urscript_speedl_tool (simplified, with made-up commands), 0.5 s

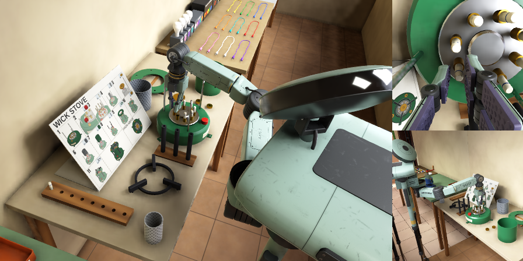R -8 829 1061, 0 100 0, 91 0 -42, 18. Base. Camera 959, 7 67 74, 99 -10 0

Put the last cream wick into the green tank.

speedl(in_tool([-0.006, 0.001, -0.075, 0.00, 0.00, 0.00]), a=5)
rq_move(218)
set_base([0.000, 0.000, 0.000])
